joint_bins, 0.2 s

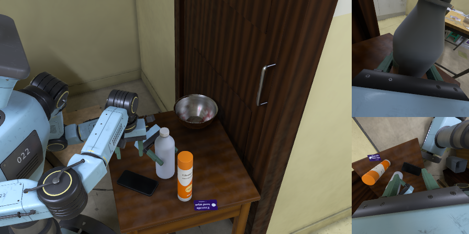R joints 93 -24 -82 72 -89 97 154, 302 214 969, -1 0 -100, -85 -53 0, 58. L joints -23 8 38 121 74 -58 124, 356 387 796, 89 -29 -35, -32 -95 -1, 72. Torso joints 220. Camera 727 -443 1818, -28 69 -67, 93 37 -1

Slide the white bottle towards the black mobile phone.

128 128 128 128 128 128 128 135 121 125 117 139 129 122 124 152 128
